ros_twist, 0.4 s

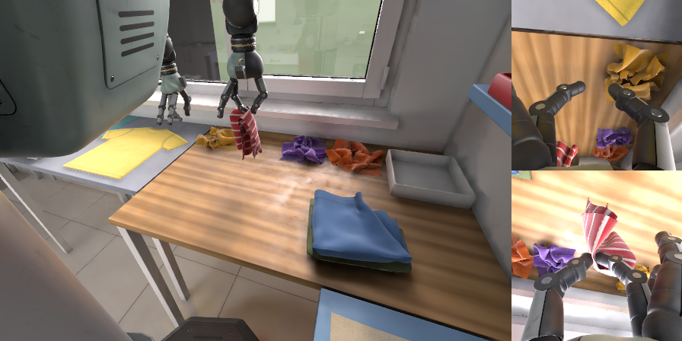R 469 -176 248, 1 -1 -100, -4 100 -1, 0, tips 0 -13 145, 23 78 145, 0 5 147, -23 84 143. L 659 94 161, -3 -10 -99, 96 -29 0, 28, tips 0 24 145, 23 -102 129, 0 -22 146, -23 -103 129. Base. Camera -160 -244 482, 81 8 -58, 6 -100 -5

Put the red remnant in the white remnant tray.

right_twist: {linear: {x: 0.004, y: -0.150, z: -0.003}, angular: {x: -0.12, y: -0.09, z: -0.51}}
right_gripper: {position: 0.000}
right_thumb: {thumb_x: 0.000, thumb_y: 0.000, thumb_z: 0.000}
right_index: {index_x: 0.000, index_y: 0.000, index_z: 0.000}
right_middle: {middle_x: 0.000, middle_y: 0.000, middle_z: 0.000}
right_ring: {ring_x: 0.000, ring_y: 0.000, ring_z: 0.000}
left_twist: {linear: {x: 0.000, y: 0.000, z: 0.000}, angular: {x: 0.00, y: 0.00, z: 0.00}}
left_gripper: {position: 0.028}
left_thumb: {thumb_x: 0.000, thumb_y: 0.000, thumb_z: 0.000}
left_index: {index_x: 0.000, index_y: 0.000, index_z: 0.000}
left_middle: {middle_x: 0.000, middle_y: 0.000, middle_z: 0.000}
left_ring: {ring_x: 0.000, ring_y: 0.000, ring_z: 0.000}
cmd_vel: {linear: {x: 0.000, y: 0.000}, angular: {z: 0.000}}
